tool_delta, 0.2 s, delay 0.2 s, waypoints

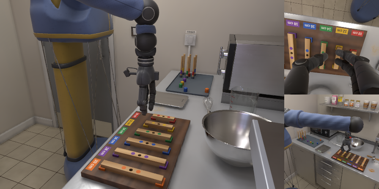R 16 371 770, 1 100 0, 28 -1 96, 21, tips 0 -23 176, 15 21 178, -15 21 178. Base. Camera 498, 0 38 93, 100 0 0

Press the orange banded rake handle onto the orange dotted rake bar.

R487603488499500498499t500500500i500500500m500500500 B500500500
